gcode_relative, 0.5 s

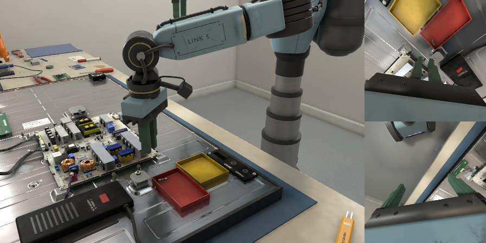R 414 81 1103, 0 0 -100, 0 100 0, 110. L 368 665 911, 0 -1 -100, 20 98 -1, 16. Camera 170 1226 1245, 19 -88 -43, -98 -20 -3

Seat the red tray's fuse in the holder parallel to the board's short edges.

T2 G91 G1 X-29.9 Y20.1 Z-22.7 A0.4 B-0.5 C-18.7 S21.5
